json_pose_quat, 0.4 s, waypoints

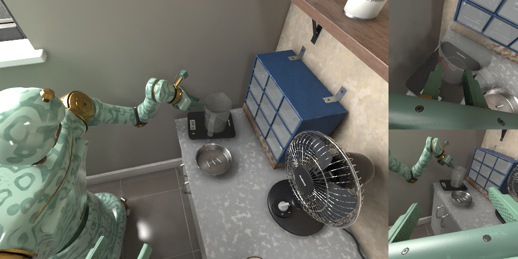R 437 -174 967, 28 94 -17, 89 -20 41, 110. L 596 390 824, 69 35 -63, 49 -87 4, 31. Camera 586 -260 1474, -1 62 -79, 100 1 0
{"right": {"position": [0.437, -0.174, 0.967], "rotation": [0.267, -0.503, -0.575, -0.587], "gripper": 0.110}, "left": {"position": [0.596, 0.390, 0.824], "rotation": [0.089, -0.872, -0.236, -0.420], "gripper": 0.031}}

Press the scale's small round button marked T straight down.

{"left": {"position": [0.577, 0.360, 0.752], "rotation": [0.069, -0.890, -0.165, -0.419], "gripper": 0.027}}
